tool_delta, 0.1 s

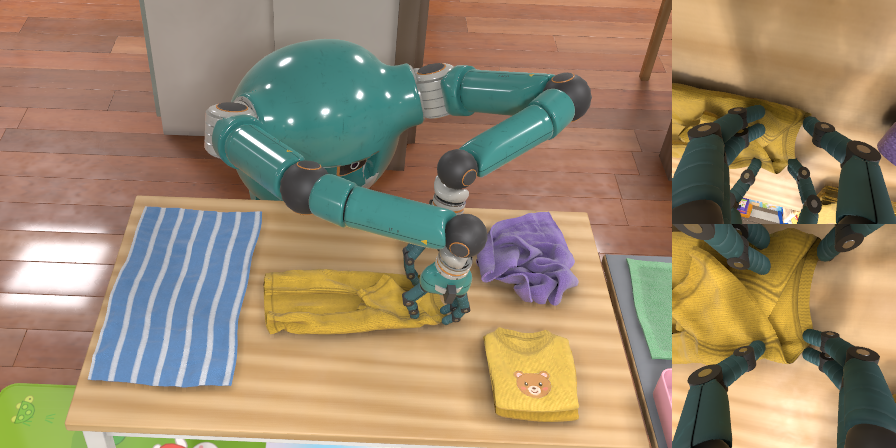R 199 1191 1042, -13 98 14, 99 12 8, 41, tips 0 -30 145, 12 28 147, -12 28 146. L 205 1191 1136, -13 97 -21, 99 15 5, 41, tips 0 30 145, 12 -29 146, -12 -29 146. Base. Camera 1993, 1 68 73, 100 -2 0

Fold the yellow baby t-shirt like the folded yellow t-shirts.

R500497502501501500491t500505500i500495500m500496500 L501497502501501500491t500495500i500505500m500505500 B500500500
